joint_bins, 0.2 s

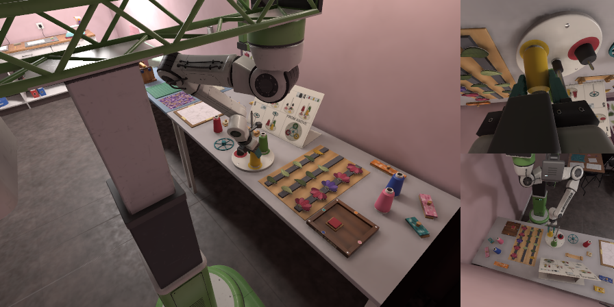R joints -117 92 144 125 -20 -26 121, 464 260 92, 46 7 -88, -17 99 -1, 46. Torso joints 596. Base. Camera -144 -501 851, 41 67 -61, 82 -57 -8

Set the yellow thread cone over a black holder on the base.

128 128 128 128 128 128 128 172 128 128 128 128
